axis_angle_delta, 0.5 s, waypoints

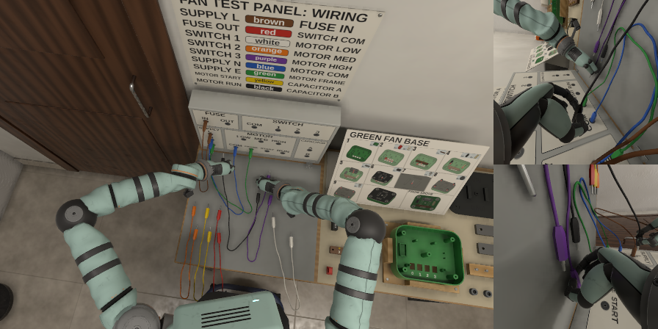R 607 -32 1, 64 -2 -77, 3 100 0, 1, tips 15 29 90, 16 48 91, 5 37 56. L 604 125 126, 64 7 -77, -10 99 0, 1, tips 17 -29 91, 18 -47 92, 6 -38 52. Base. Camera 223 -11 1146, 35 5 -93, 14 -99 0

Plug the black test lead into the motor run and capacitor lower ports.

right position: 0.2 1.7 3.4; rotation: 0.10 0.71 -0.69 1.1; gripper: 0.0; thumb: 0.1 0.8 -0.4; index: 0.1 -0.7 -0.4; middle: 0.0 0.1 -0.4
left position: 0.0 0.0 0.0; rotation: 0.96 0.27 -0.02 0.1; gripper: 0.0; thumb: 0.1 -1.1 -0.6; index: -0.1 0.9 -0.5; middle: 0.0 0.0 0.0
base: 0.0 0.0 0.0
